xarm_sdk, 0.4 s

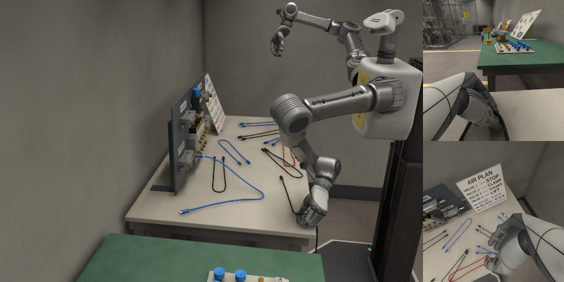R 464 -498 465, -13 74 -66, 60 -47 -64, 24, tips 15 30 134, 25 71 135, 6 70 135, -11 71 131. L 361 409 4, 54 13 -83, 22 -98 -1, 0, tips 18 -44 123, 20 -57 124, 7 -47 80, -11 -43 71. Base. Camera 471 1555 759, 16 -91 -37, -99 -17 0
right.set_servo_cartesian([464.0, -497.7, 464.6, -135.8, -22.6, 31.4])
right.set_gripper_position(195)
right.move_thumb(15.2, 30.5, 134.4)
right.move_index(24.7, 70.5, 135.1)
right.move_middle(6.4, 70.4, 135.1)
right.move_ring(-11.2, 71.1, 131.4)
left.set_servo_cartesian([360.7, 408.6, 3.7, -179.6, -33.8, 12.3])
left.set_gripper_position(0)
left.move_thumb(18.5, -43.7, 122.7)
left.move_index(19.5, -57.0, 124.2)
left.move_middle(6.8, -46.8, 79.7)
left.move_ring(-10.6, -43.4, 70.9)
base.move(0.0, 0.0, 0.0)

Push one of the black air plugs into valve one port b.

right.set_servo_cartesian([464.1, -497.8, 464.5, -135.8, -22.6, 31.4])
right.move_thumb(15.4, 29.9, 133.7)
right.move_index(24.8, 70.7, 135.2)
right.move_middle(6.4, 71.0, 135.2)
left.set_servo_cartesian([360.9, 408.6, 3.4, -179.6, -33.8, 12.4])
left.move_thumb(19.5, -49.5, 120.8)
left.move_index(20.7, -51.2, 121.8)
left.move_middle(6.8, -46.8, 80.0)
left.move_ring(-10.5, -43.4, 71.1)
base.move(0.0, 0.1, 0.0)
